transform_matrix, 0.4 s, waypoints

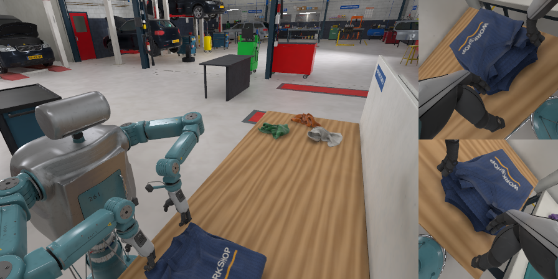R 401 -100 910, -42 -4 -91, 90 8 -42, 70, tips 15 5 125, 21 89 126, 4 90 125. L 409 98 924, -42 3 -91, -91 5 42, 70, tips 15 -4 124, 21 -89 125, 4 -89 125. Base. Camera 885 -444 1623, -43 78 -45, 88 47 -3
right matrix: -0.084 0.903 -0.421 0.401 0.996 0.075 -0.037 -0.100 -0.001 -0.422 -0.906 0.910; gripper: 0.070; thumb: 0.015 0.005 0.125; index: 0.021 0.089 0.126; middle: 0.004 0.090 0.125
left matrix: -0.060 -0.905 -0.421 0.409 -0.998 0.052 0.029 0.098 -0.005 0.422 -0.907 0.924; gripper: 0.070; thumb: 0.015 -0.004 0.124; index: 0.021 -0.089 0.125; middle: 0.004 -0.089 0.125
base: 0.000 0.000 0.000

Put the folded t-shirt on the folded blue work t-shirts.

right matrix: -0.063 0.979 -0.196 0.438 0.998 0.064 0.001 -0.093 0.013 -0.196 -0.981 0.987; gripper: 0.069; thumb: 0.016 0.005 0.125; index: 0.021 0.089 0.125
left matrix: -0.046 -0.980 -0.196 0.443 -0.999 0.049 -0.008 0.096 0.018 0.195 -0.981 0.986; gripper: 0.069; thumb: 0.015 -0.005 0.124; index: 0.021 -0.090 0.125
